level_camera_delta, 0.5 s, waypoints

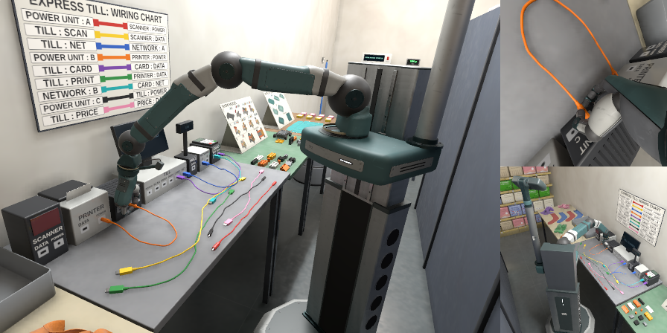R -366 511 908, -3 81 59, -32 55 -77, 1, tips 20 35 106, 19 57 109, 6 45 63. Base. Camera 1343, 2 36 93, 100 -5 0

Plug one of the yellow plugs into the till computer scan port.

R500500500500500500509t498495500i498507498m500499508 B500500500
